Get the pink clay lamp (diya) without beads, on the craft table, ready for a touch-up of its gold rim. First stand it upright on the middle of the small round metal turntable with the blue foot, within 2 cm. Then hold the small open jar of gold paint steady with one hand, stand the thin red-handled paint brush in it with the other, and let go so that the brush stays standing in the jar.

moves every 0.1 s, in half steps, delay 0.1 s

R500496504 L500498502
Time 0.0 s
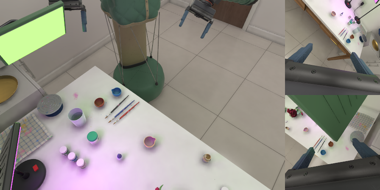C553 R421603408501576434400498497110e301580476 L550632443454562436412460525110e661646556

R496502504502500498500
R490510505504498496500
R479528508507496491500
R463544511513496487500
R455560513517496483500
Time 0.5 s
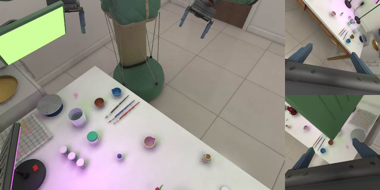C553 R418607408505578438400503495110e299589477 L550632443454562436412460525110e661646556

R453568514519494481500e491674535
R459572515521494480500e499668540
R471578518522498476500e507654546 L502498504
R489584519524500472500e513630545
R511584519524502472500e513596539
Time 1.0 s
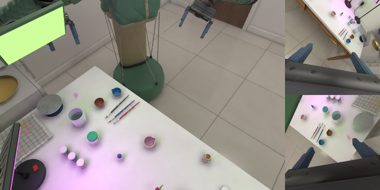C553 R408626412524585453403524494110e297635487 L549632443454562436412460525110e661646556

R533582518524504472500e512568527
R557576516522508472500e509534509
R577574516522512470500 L502498502
R589564515520514472500
R595554513516514475500
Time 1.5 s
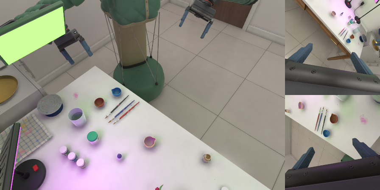C553 R421647415543585469412548508110e300653493 L550632443454562436412460525110e661646556

R597552511516514477500
R593548509514512479500
R580540502511512483500
R570534497509510487500
R564530491507510489500
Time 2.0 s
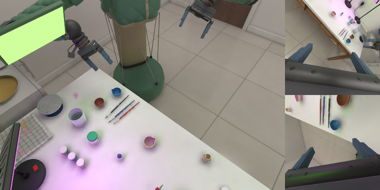C553 R444661416554580473424560525110e302648482 L550632443454562436412460525110e662646556

R565530483506510494500
R572532472506512496500
R577530462504512500464 L500498502
R576530448500512506500
R575528432497512512500
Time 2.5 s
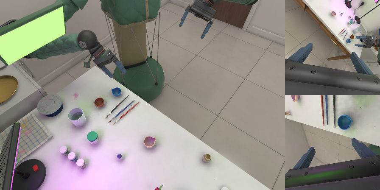C553 R462670409555579472429561535095e319668468 L550632443454562436412460525110e661646556

R568522419493512519500
R559514411492512525500
R549508404490510529500
R540504397488510531500
R534500395486510533500
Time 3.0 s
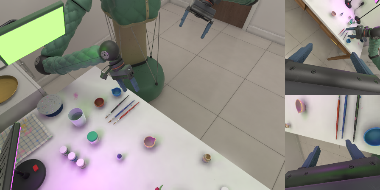C553 R478675386535586463422548539074e348680446 L550632443454562436412460525110e662646556

R532496393487508535500
R532496393487508537500
R530498395487508537500
R532500393485508537500
R532502395485508535500e588450439
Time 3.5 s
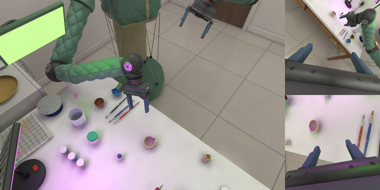C553 R487676359504588452412526540074e372674427 L550632443454562436412460525110e662646556

R535510401487508535500e573420434
R533518409486508533500e567402433
R528526422488506531500e564408443
R524528440492504525500e559430459
R515520463495504514500e544454475
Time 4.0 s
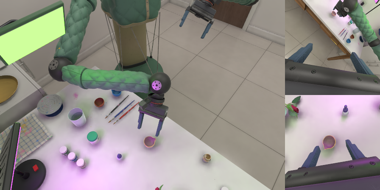C553 R497681336475579444411504544074e391654411 L550633443454562436412460525110e662646556

R506512479497502508500e531476486
R499504492e518494495
R498500498e510502499
Re508504499
hold
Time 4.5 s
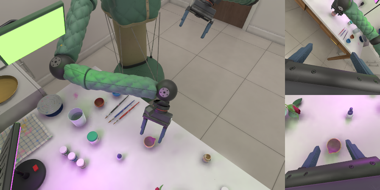C553 R499683331470576442411499546074e396647407 L550632443454562436412460525110e662646556

hold
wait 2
R494496502
hold
hold
R498496500
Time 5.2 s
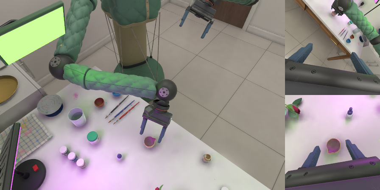C553 R498683332470576442411500546074e396647407 L550632443454562436412460525110e662646556

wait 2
R496506498e508496497
R494518494e504482494
R491528489e503474492
R491534487500500498489e505474492
R489534487e508488495
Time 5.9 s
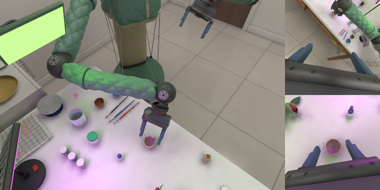C553 R497687330470576442411500546074e395643406 L550632443454562436412460525110e662646556

R489530489500502498500e510504499
R493520492
hold
hold
hold
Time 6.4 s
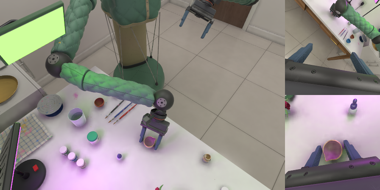C553 R496694327470576443411500546063e395642406 L550632443454562436412460525110e662646556

R498496502
hold
hold
R500496502
hold
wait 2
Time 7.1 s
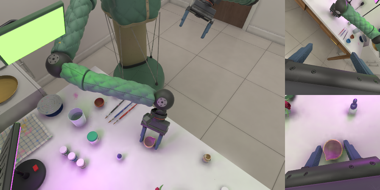C553 R496693328470576443411500546063e395642406 L550632443454562436412460525110e662646556

R498498500500500500494
hold
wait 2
R498496502500500500494
hold
R498496502500500500494
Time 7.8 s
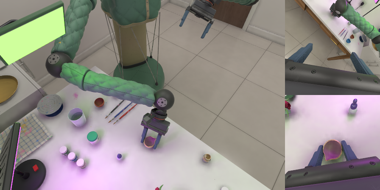C553 R496693327470576443411500546051e395642406 L550632443454562436412460525110e662646556

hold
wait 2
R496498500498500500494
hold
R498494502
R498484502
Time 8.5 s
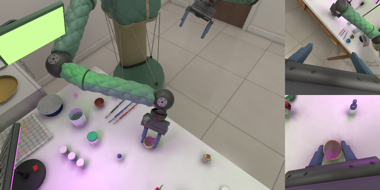C553 R496693327470576442411500546049e395642406 L550632443454562436412460525110e662646556

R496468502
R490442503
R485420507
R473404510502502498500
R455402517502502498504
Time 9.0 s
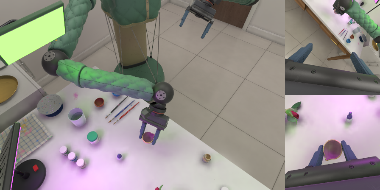C553 R494681328470576442411500546050e393638405 L550632443454562436412460525110e662646556

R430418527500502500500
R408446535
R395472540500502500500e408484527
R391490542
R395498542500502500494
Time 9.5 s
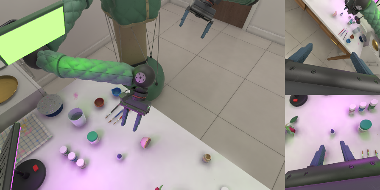C553 R474666336470576442412501547044e374630409 L550632443454562436412460525110e662646556

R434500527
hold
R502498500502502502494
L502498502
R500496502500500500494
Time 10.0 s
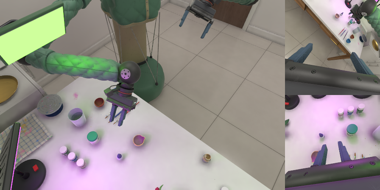C553 R463666340469576443412500548032e361629414 L550633443454562436412460525110e662646556

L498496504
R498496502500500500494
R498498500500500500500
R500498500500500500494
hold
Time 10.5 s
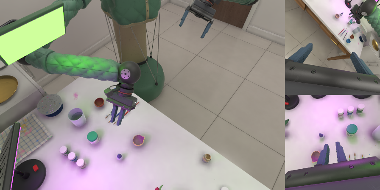C553 R463666340469576443412500548014e361629414 L550632443454562436412460525110e662646556

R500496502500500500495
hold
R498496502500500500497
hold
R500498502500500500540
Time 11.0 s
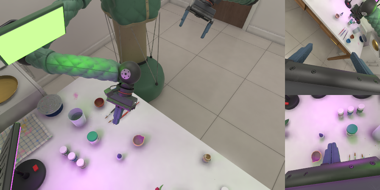C553 R463666340469576443412500548000e361629414 L550632443454562436412460525110e662646556

R508502499500500500540
R520506496500498500540
R539516489500498500540
R559526481500496500540
R577538478500494500524
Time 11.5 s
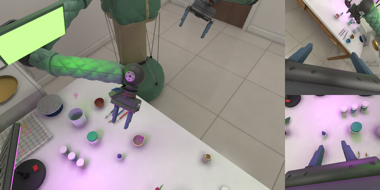C553 R469668339469576443412500547061e365630413 L550632443454562436412460525110e662646556

R579546478498494500500
R567552481498494500500
R547554486
R523550488500496500500
R505544488
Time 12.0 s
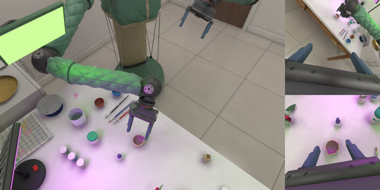C553 R485682333471576442410500544074e381637408 L550632443454562436412460525110e662646556

R493542486
R491540487500500498489e510516501
R493532486
R493522490
R496514496
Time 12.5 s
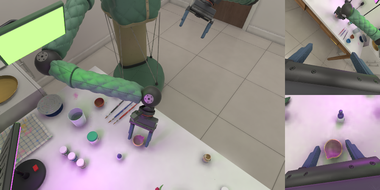C553 R485692330472576442410500543063e382640409 L550632443454562436412460525110e662646556

hold
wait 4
R498496500500500500494
hold
hold
R498498502500500500494
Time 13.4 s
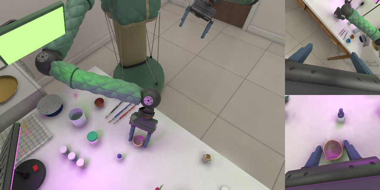C553 R484693329472576442410500543057e382641409 L550632443454562436412460525110e662646556

hold
R498498502500500500494
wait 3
R498496500500500500494
hold
hold
R498492502
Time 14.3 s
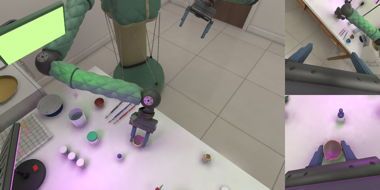C553 R484693329472576442410500543049e382641409 L550632443454562436412460525110e662646556

R498482502
R496462504
R492438505
R483416507
R471402512500502500500
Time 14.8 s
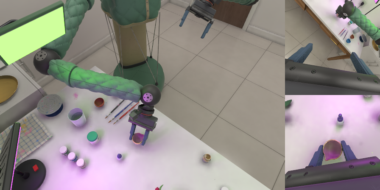C553 R484687330472576442410500543049e381639409 L550632443454562436412460525110e662646556

R450408522
R428424530500502500500e441466515
R405452539500502500500e422472526
R395474544500504500500
R391492546
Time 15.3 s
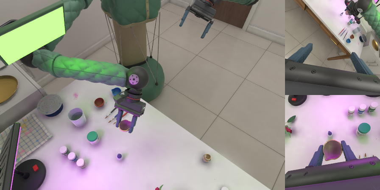C553 R469667335471576442410500544049e366629412 L550632444454562436412460525110e662646556

R393498544
R391498544
R393498546500502500500
R391498546
R395498546
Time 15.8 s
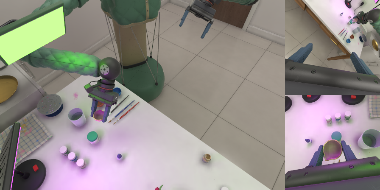C553 R441666347471576442411500545049e340626427 L550632443454562436412460525110e662646556

R393498546502502500500e421478568
R395496546e423474572
R395496546500502500500e428472576
R395498546e428470582
R395498546500502500500
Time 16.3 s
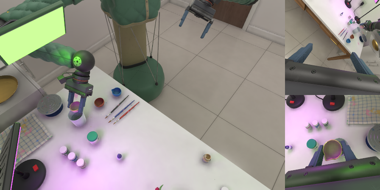C553 R414666359470576443411500546049e317620447 L549632443454562436412460525110e662646556

R395498546
R395498546500502502500
R395500546500502502500
R403508543
R421516536500502500500
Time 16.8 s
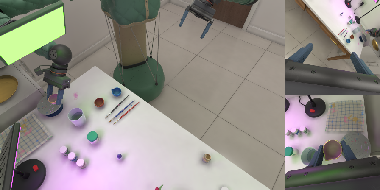C553 R386667370469576443412500548049e300610473 L549632443454562436412460525110e662646556

R440530529
R459542519500502500500
R475542512
R487536509
R492522507
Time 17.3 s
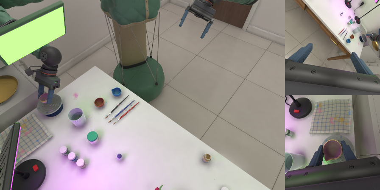C553 R372675376468576443413500549049e294605485 L549632443454562436412460525110e662646556

hold
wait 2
R500496502
hold
R502496502
hold
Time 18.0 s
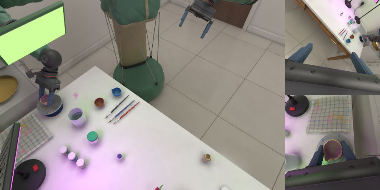C553 R370679377468576443413500549049e294604486 L550632443454562436412460525110e662646556

hold
R502496502
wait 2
R502502502
R502508502
R502512502
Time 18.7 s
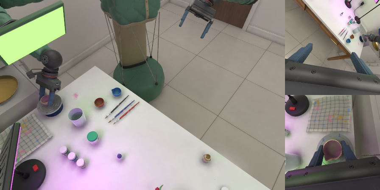C553 R371679377468576443413500549049e294605485 L549632443454562436412460525110e662646556

R500510502
R500506502
R500500502500500500525
hold
hold
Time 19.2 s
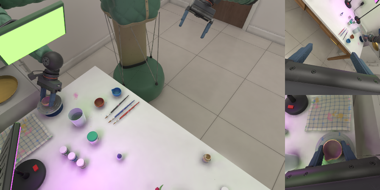C553 R371682377468576443413500549049e294605485 L549632443454562436412460525110e662646556

hold
hold
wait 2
R505486508
R509474513
R518452525
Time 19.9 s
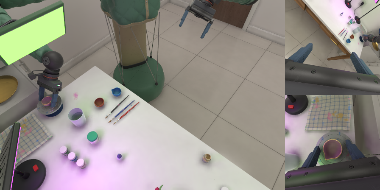C553 R371681377468576443413500549074e294605485 L549632443454562436412460525110e662646556

R532438532500500500460
R564448527504498498460
R596470517506496498460
R617494503508496497469
R618504499508496495500
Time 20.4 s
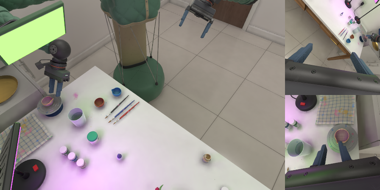C553 R387671383470578445412500547030e296607480 L550632444454562436412460525110e662646556

R618506497508496495500e562544393
R618506499506496496500 L500496506
R620506497506496496500
R620512497508498495500
R618514491508504495500
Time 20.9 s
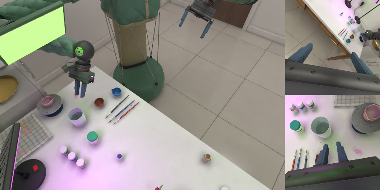C553 R418673381475583449410500544024e311618455 L549632444454562436412460525110e662646556

R613516485506508498500
R611518482506512498500e607542404
R611522478506518496500e611540409
R608524474506522496500
R604528472504526496500
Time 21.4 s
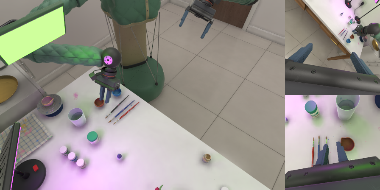C553 R446679376473586457416500554024e336629431 L550632443454562436412460525110e662646556

R596526473504526496500
R580522474504522498500e598516446
R555514482502516498500e571494460
R533506489500510498500e544488475
hold
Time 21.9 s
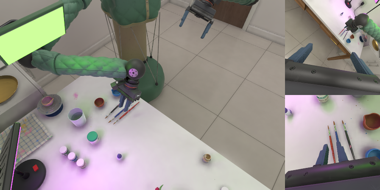C553 R467685370467588466428500569024e361635416 L550632443454562436412460525110e662646556

hold
R498498502
hold
hold
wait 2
R496498500
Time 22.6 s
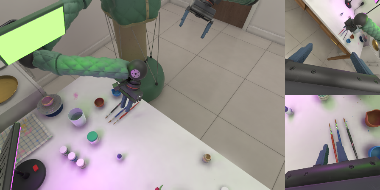C553 R468686369467588466428500570024e363634415 L550632444454562436412460525110e662646556

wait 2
R498496502
hold
R498504500500500500494
R496518498
R494528496500500500494
